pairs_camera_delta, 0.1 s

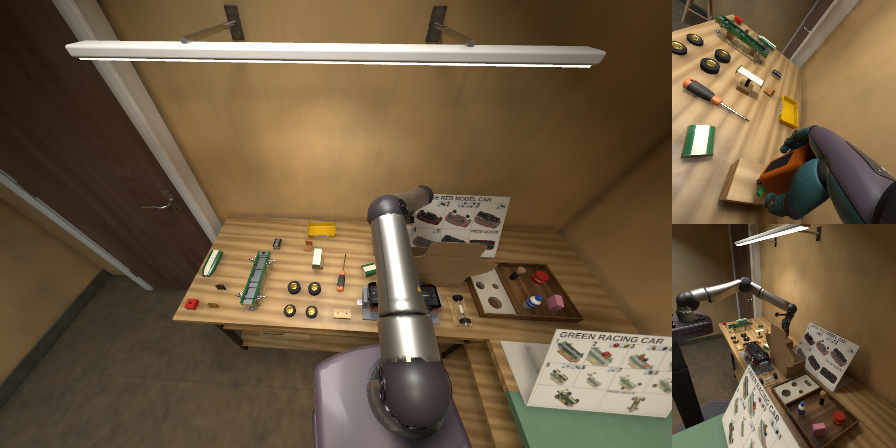R 219 16 1017, 2 65 76, -95 -22 21, 60, tips 15 9 124, 21 84 125, 4 85 125, -13 85 121, -28 88 109. Base. Camera 926, 0 -68 -73

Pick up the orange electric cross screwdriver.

position x=+1 y=-1 z=+2 rotation rx=-1.1 ry=+4.6 rz=+6.4 grip=+1 thumb thumb_x=+0 thumb_y=+0 thumb_z=+0 index index_x=+0 index_y=+1 index_z=+0 middle middle_x=+0 middle_y=+0 middle_z=+0 ring ring_x=+0 ring_y=+1 ring_z=+0 little little_x=+0 little_y=-1 little_z=+0 | base forward=+0 left=+0 turn_left=+0.0
